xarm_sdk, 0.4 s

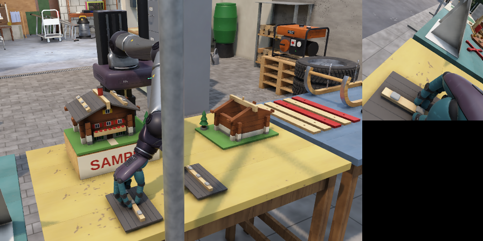R 733 -234 31, 14 0 -99, 0 -100 1, 11, tips 15 31 125, 24 57 126, 6 59 125, -10 41 66, -21 40 59. Base. Camera 1502 -488 616, -81 44 -38, 48 88 0
arm.set_servo_cartesian([733.3, -234.1, 31.3, 179.7, -8.2, 0.1])
arm.set_gripper_position(101)
arm.move_thumb(15.2, 31.4, 124.7)
arm.move_index(24.1, 57.1, 126.2)
arm.move_middle(6.4, 58.5, 125.2)
arm.move_ring(-9.7, 40.6, 65.8)
arm.move_little(-21.2, 39.5, 59.4)
base.move(0.0, 0.0, 0.0)

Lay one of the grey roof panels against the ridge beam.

arm.set_servo_cartesian([733.1, -233.6, 35.5, 179.7, -8.1, 0.1])
arm.set_gripper_position(0)
arm.move_thumb(16.3, 50.6, 118.6)
arm.move_index(22.1, 50.8, 122.8)
arm.move_middle(5.6, 48.8, 121.9)
arm.move_ring(-9.7, 40.6, 62.0)
arm.move_little(-20.2, 39.5, 56.1)
base.move(-0.1, 0.1, 0.0)
